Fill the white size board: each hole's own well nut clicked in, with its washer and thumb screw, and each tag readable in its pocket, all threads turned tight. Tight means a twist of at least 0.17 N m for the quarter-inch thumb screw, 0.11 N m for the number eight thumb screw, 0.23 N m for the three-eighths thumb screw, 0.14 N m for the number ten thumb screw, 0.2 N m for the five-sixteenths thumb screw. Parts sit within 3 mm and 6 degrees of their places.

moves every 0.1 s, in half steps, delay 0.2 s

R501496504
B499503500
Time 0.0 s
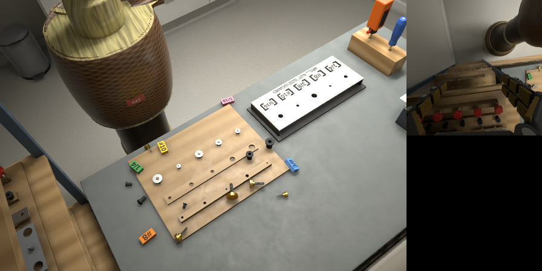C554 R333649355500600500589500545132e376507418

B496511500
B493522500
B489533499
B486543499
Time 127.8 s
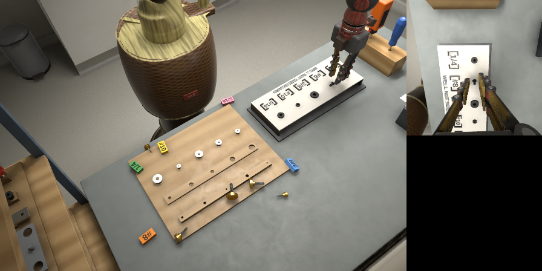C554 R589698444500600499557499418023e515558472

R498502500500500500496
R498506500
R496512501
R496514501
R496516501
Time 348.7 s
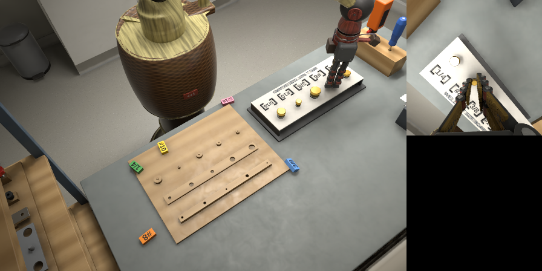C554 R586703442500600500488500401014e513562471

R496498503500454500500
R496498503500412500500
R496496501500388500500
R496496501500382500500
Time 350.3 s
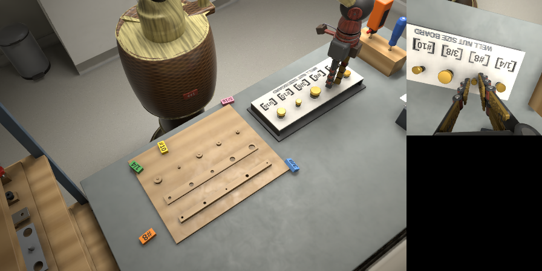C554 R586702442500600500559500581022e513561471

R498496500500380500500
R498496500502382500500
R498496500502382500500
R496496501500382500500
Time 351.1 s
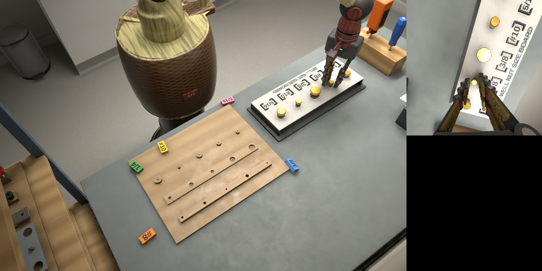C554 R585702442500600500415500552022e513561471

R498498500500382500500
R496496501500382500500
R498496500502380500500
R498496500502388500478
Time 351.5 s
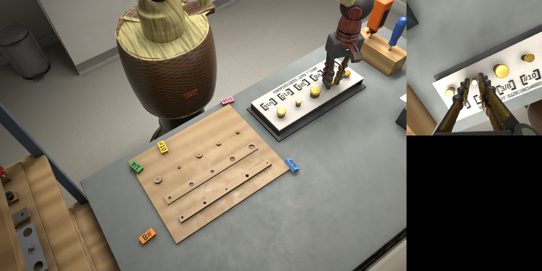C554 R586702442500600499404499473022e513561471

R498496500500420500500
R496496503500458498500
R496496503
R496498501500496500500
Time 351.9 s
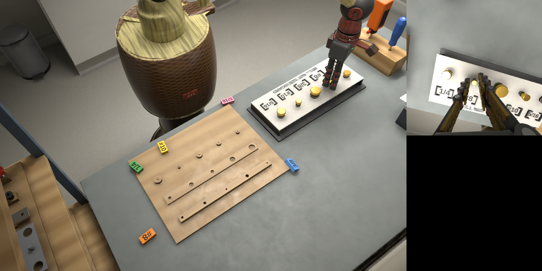C554 R586702442500600500441499419022e514561471

hold
hold
hold
hold
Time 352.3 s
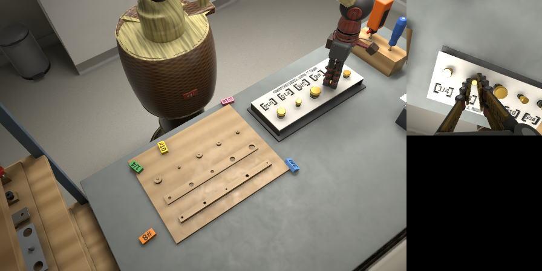C554 R586702442500600500444500417014e513561471

R498496500500546500500
R498496500500592500500
R498496500500618498500
R498496500498618498500
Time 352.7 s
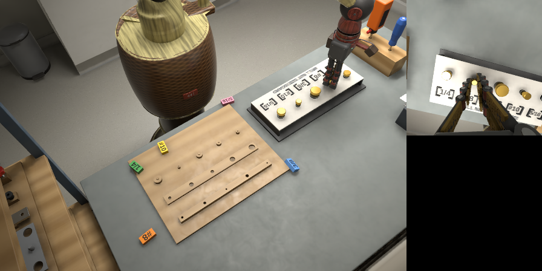C554 R586702442500600500429500430013e514561471

R498496500498618500500
R498496500500618500500
R496496501500618500500
R496496503500618500500
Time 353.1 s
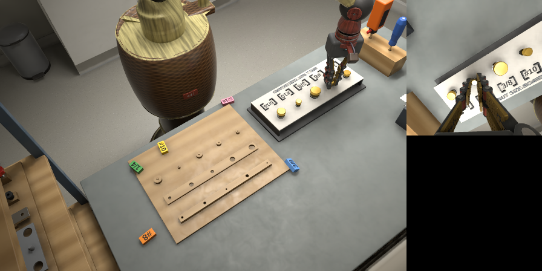C554 R586702442500600500400500505013e513561471

R496496503500618500500
R498496502500620500500
R498496502500620500500
R498496502500618500500
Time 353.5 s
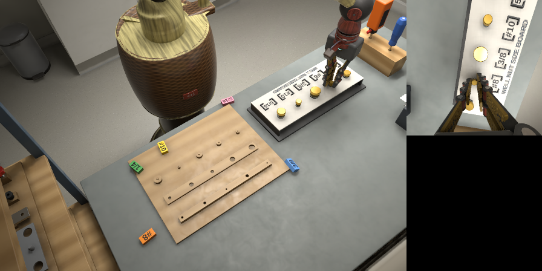C554 R586702442500600500435500576013e513561471

R498496502500618500500
R498496502500618500500
R498496502500618500500
R498496502498618500500
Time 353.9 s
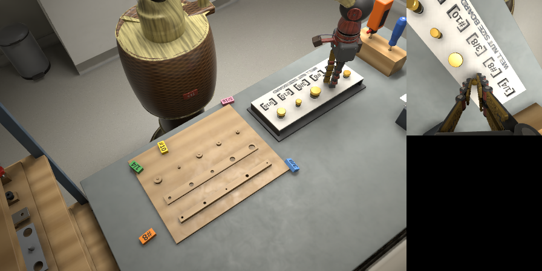C554 R585702442500600500513500599013e513561471

R498496502498620500500
R498496502500620498500
R498496502500618498500
R498496502500618498500
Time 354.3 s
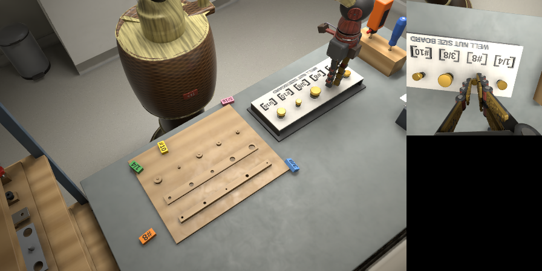C554 R585703442499600500582501558013e514562471

R500496502500618500500
R500496502500618500500
R500496502500618500500
R500494500498620498500
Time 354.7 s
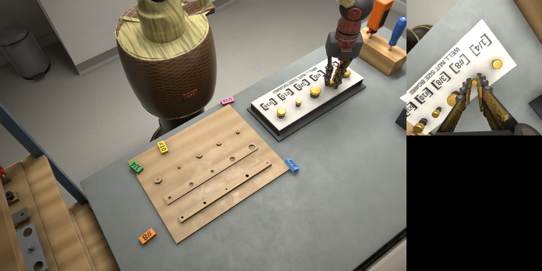C554 R585703442500600500598500480013e513562471

R498494500498620498500
R498494500498618500500
R498494500500618500500
R498494500500612498510
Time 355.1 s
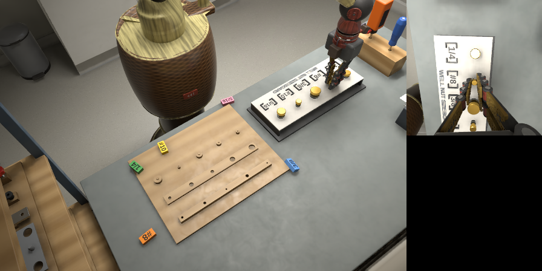C554 R585703442500600500551500414013e513562471

R498494500500580498509
R498494500500542500500
R498494500500516500500
R498494500500498500500
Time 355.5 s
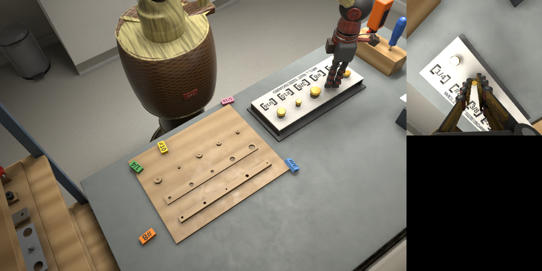C554 R586703442500600500488500401013e513561471

R496494501500454500500
R496498503500412500500
R498498502500386500500
R498498502500382500500
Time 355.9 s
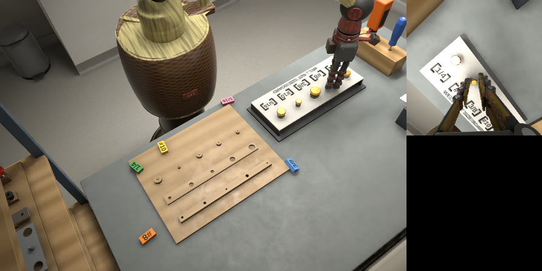C554 R586702442500600500504500400022e513561471

R496496501500382500500
R496496501500382500500
R496496501502382500500
R496496501502380500500
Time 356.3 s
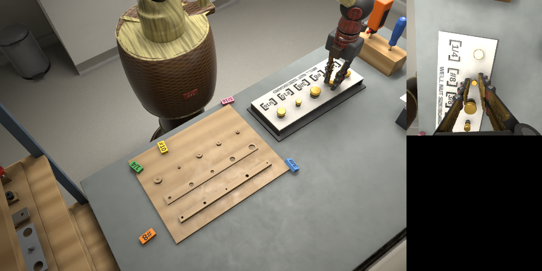C554 R586702442500600500576500435022e513562471

R498496500500382500500
R498496500500382500500
R498496500500382500500
R496496501502382500500
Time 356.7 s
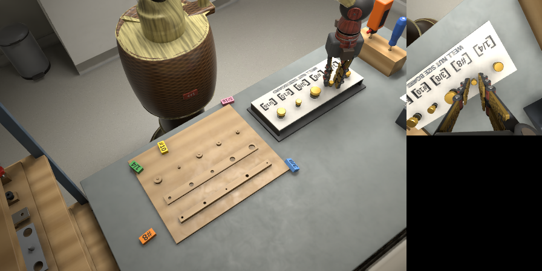C554 R586702442500600500599500511022e513562471

R496496501500382500500
R496496501500382500500
R498496502500380500500
R498496502502380500500
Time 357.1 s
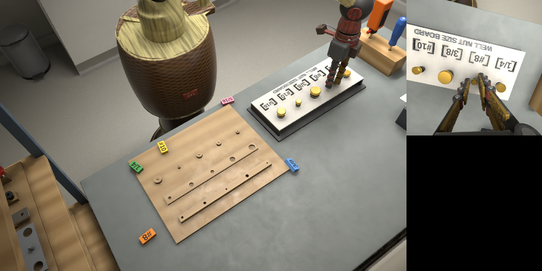C554 R586702442500600500559500581022e513562471

R498498500500382500500
R498496500500382500500
R496496501500382500500
R496496501500382500500
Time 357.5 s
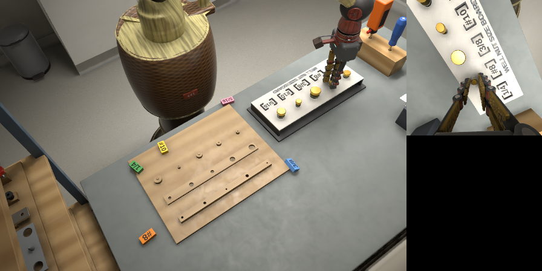C554 R586703442500600500481500598022e513562471

R496496501500382500500
R498496502500382500500
R498496502502382500500
R498496500502380500500
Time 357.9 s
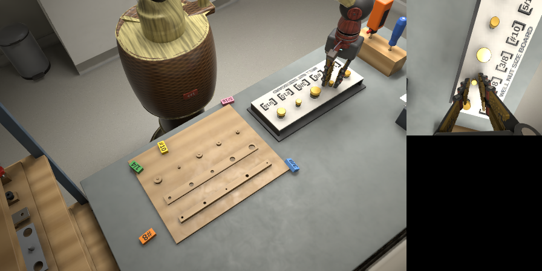C554 R585702442500600500415500552022e513562471

R498496498500380500500
R498496500500382498500
R496496503500382498500
R496496503500388500478
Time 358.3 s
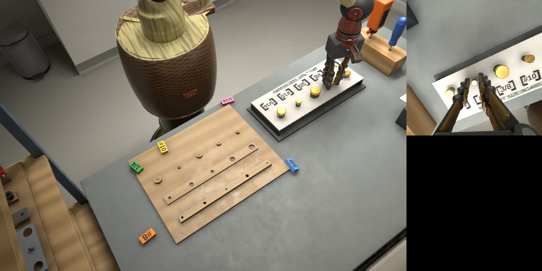C554 R586702442500600500404499472022e513562471

R496496501500420500500
R498498500500458500500
R498498500500486500500
hold
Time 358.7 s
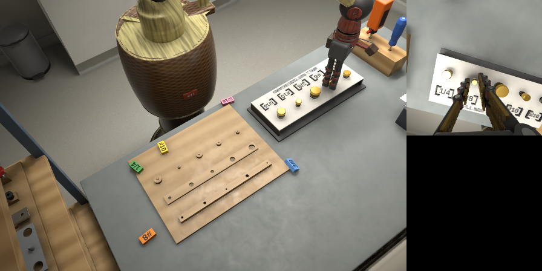C554 R586702442500600499441500419022e513562471

hold
hold
hold
hold
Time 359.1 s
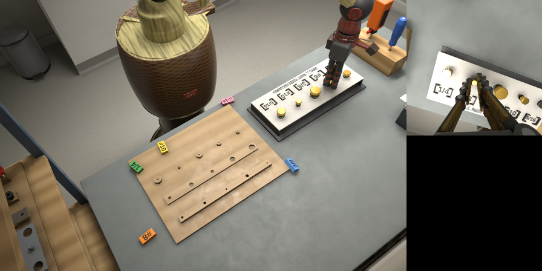C554 R586703442500600499444499417014e513562471

hold
R496496501500546500500
R496496501500592500500
R496496501500618500500
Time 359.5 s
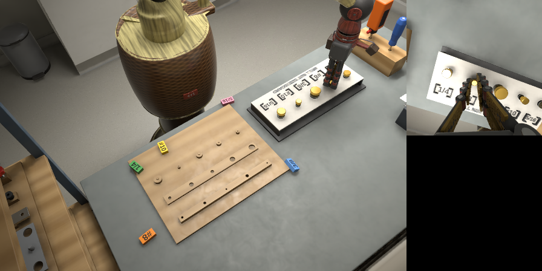C554 R586703442500600499442499418013e513562471

R496496503500620500500
R496496503500620500500
R496496503500620500500
R498496502500622500500
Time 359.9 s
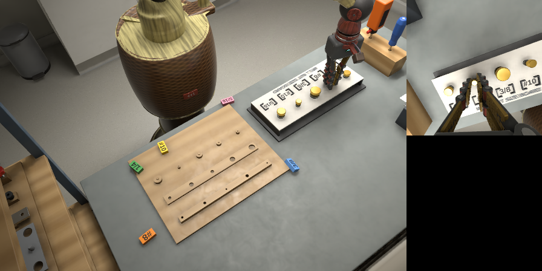C554 R586703442500600500401500484013e513562471

R498494502500622500500
R498494502500622500500
R498494502500620500500
R498494502500620500500
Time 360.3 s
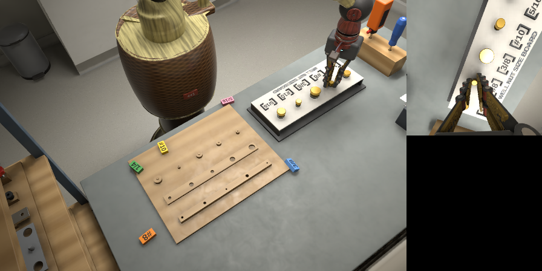C554 R586703442500600500422500563013e513562471

R498494502500620500500
R498494502500622500500
R498494502500622500500
R498494502500620500500
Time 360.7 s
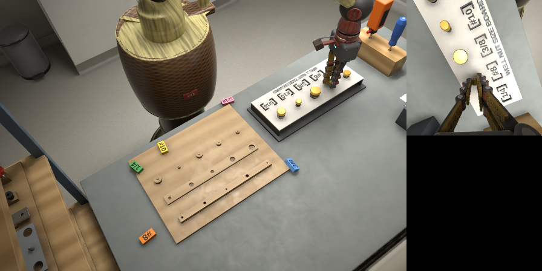C554 R585703442500600499494500600013e513562471

R498494502500620498500
R498494502500620498500
R498494502500620498500
R498494502500620500500
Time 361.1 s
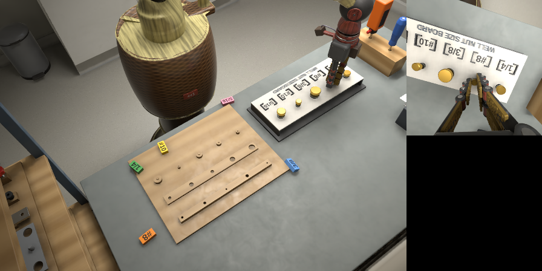C554 R585703442500600499570500572013e513562471

R498494502500622500500
R500494502500622500500
R500494500500620498500
R500494500500620498500
